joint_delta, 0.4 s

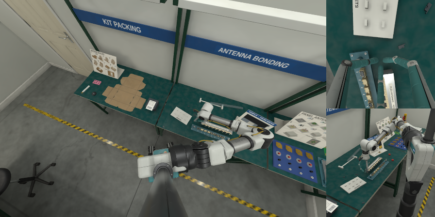R joints 23 88 -57 129 65 -66 115, 340 -428 60, -1 0 -100, 36 -93 0, 15, tips 0 -14 200, 12 7 199, -12 7 200. Torso joints 458. Base. Camera 35 -21 1161, 41 -6 -91, -16 -99 -1

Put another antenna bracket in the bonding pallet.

R612300545325513334606501t500500500i500500500m500500500 B500500500
